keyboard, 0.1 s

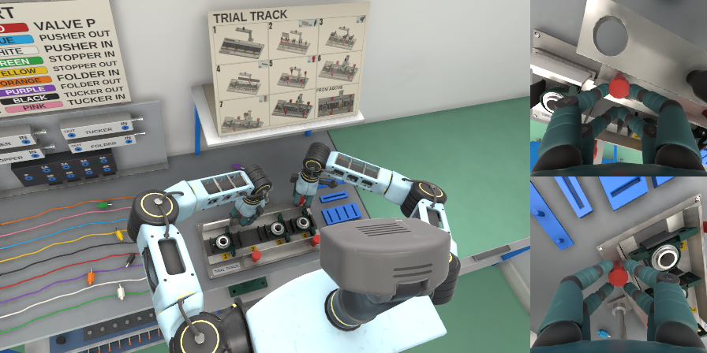R 280 1042 574, 2 100 -7, -13 -7 -99, 14, tips 19 -15 131, 19 15 131, -19 15 131, -19 -15 131. L 103 1044 496, 0 100 -1, 76 0 65, 20, tips 18 19 130, 19 -17 131, -19 -5 130, -19 4 130. Base. Camera 1107, 13 84 52, 99 -15 0

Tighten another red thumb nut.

L> a2 e3 x15
